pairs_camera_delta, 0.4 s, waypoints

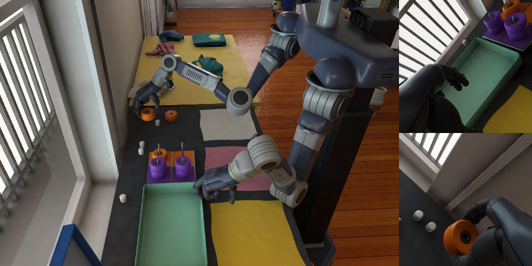R -214 -82 1297, 0 80 60, -97 14 -19, 51, tips 15 13 124, 24 79 125, 6 78 125, -10 43 55, -22 42 51. L 50 185 915, 0 80 60, 96 18 -23, 75, tips 14 -2 124, 24 -91 126, 6 -92 125, -10 -40 66, -21 -39 60. Base. Camera 848, 0 -80 -60

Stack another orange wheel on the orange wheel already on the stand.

R: position x=+59 y=+96 z=-115 rotation rx=+0.3 ry=-5.1 rz=-4.3 grip=-15 thumb thumb_x=+1 thumb_y=+18 thumb_z=-3 index index_x=-1 index_y=-9 index_z=-1 middle middle_x=+0 middle_y=-9 middle_z=-2 ring ring_x=+0 ring_y=+0 ring_z=+0 little little_x=+0 little_y=+0 little_z=+0 | L: position x=+0 y=+0 z=+0 grip=-1 thumb thumb_x=+0 thumb_y=+0 thumb_z=+0 index index_x=+0 index_y=+0 index_z=+0 middle middle_x=+0 middle_y=+0 middle_z=+0 ring ring_x=+0 ring_y=+0 ring_z=+0 little little_x=+0 little_y=-1 little_z=+0 | base forward=+0 left=+0 turn_left=+0.0
